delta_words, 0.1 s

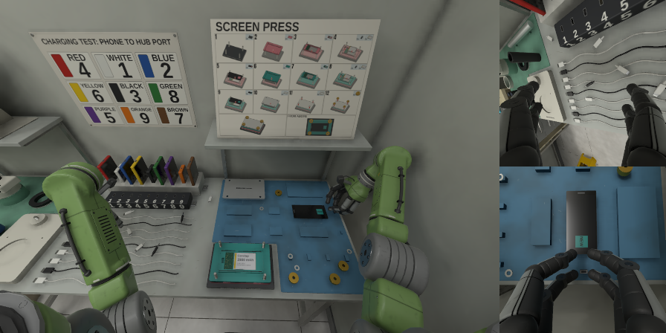R 323 591 422, -41 91 0, 1 0 100, 15, tips 18 -16 147, 18 15 146, -18 16 147, -18 -15 146. L -490 510 319, -47 86 21, 81 51 -29, 126, tips 18 74 147, 18 -74 146, -18 -74 146, -18 74 147. Base. Camera 641, 0 68 74, 100 0 0

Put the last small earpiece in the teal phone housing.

R down 3 away 1 open 1t500500500i500500500m500500500r500500500 L right 0t500500500i500500500m500500500r500500500
